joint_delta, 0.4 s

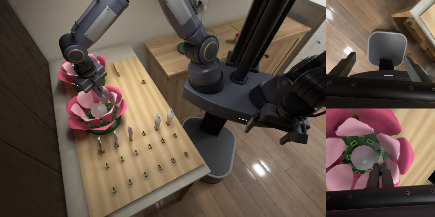R joints 33 22 -14 90 -14 59 63, 340 -535 166, -10 2 -99, -98 19 10, 5. L joints -32 14 -2 127 -22 51 45, 302 100 203, 0 0 -100, 0 -100 0, 100. Torso joints 570. Base. Camera 666 -121 684, -55 -22 -80, -39 92 2

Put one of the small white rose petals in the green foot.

R504505503498508498494501 B500500500
